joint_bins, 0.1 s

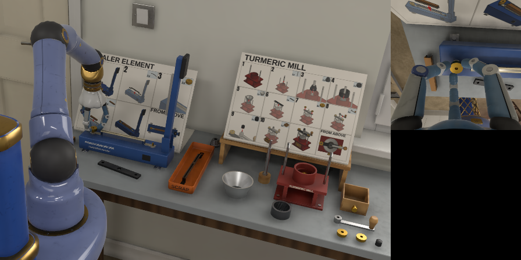R joints -36 46 -26 84 23 55 118, 568 180 76, 1 1 -100, -41 -91 -1, 24, tips 0 -20 146, 21 9 147, -17 3 145. Torso joints 494. Base. Camera -833 -613 947, 84 25 -47, 33 -94 9

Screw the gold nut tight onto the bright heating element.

134 126 138 127 118 127 90 47 128 127 128 128 128 128 128 128 128 128 128 128 128
